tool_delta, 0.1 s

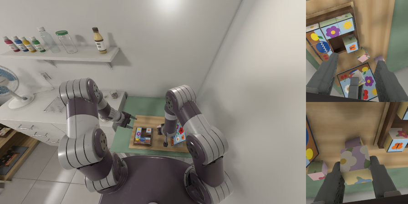R 69 747 359, -12 89 45, -98 -5 -18, 41. L -149 673 379, 48 85 21, 36 -41 84, 59. Base. Camera 876, 0 75 66, 100 0 0

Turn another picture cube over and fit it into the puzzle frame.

R480517501486498487494 L501500500499501547500
